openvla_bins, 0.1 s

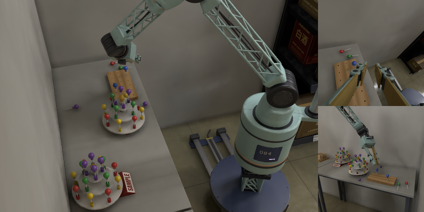R -135 -250 1987, 22 8 97, 97 9 -23, 29. Base. Camera 1397, 0 -72 -69

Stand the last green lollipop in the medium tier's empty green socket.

121 121 144 124 137 139 42 128 128 128
